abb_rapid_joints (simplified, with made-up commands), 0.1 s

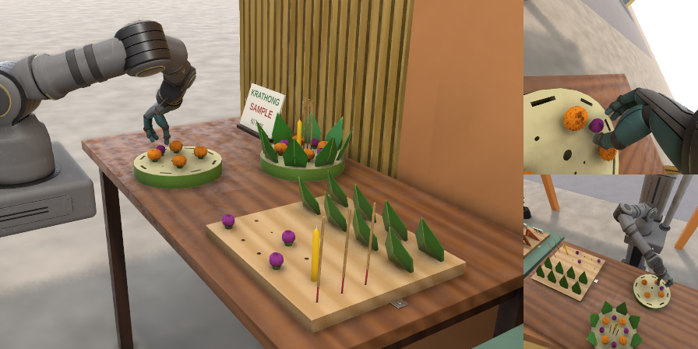R joints 32 71 71 100 -39 42 -74, 436 244 61, 16 6 -98, -38 93 0, 35, tips 13 15 105, 18 63 106, 3 63 105. Torso joints 558. Base. Camera -55 -1094 507, 48 80 -36, 86 -51 0
MoveAbsJ [31.9,70.7,70.9,99.9,-38.8,42.4,-74.4], v10, fine, tool0;
g_MoveTo 34.7;
Set_thumb [12.9,15.5,104.8];
Set_index [18.0,62.8,105.6];
Set_middle [3.4,62.7,105.1];
Set_torso [558.4];
Set_base [0.0,0.0,0.0];

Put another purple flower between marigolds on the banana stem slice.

MoveAbsJ [42.5,66.0,72.7,107.2,-38.5,38.8,-69.2], v500, fine, tool0;
Set_thumb [12.9,15.6,104.8];
Set_index [18.0,62.9,105.6];
Set_middle [3.3,62.7,105.0];
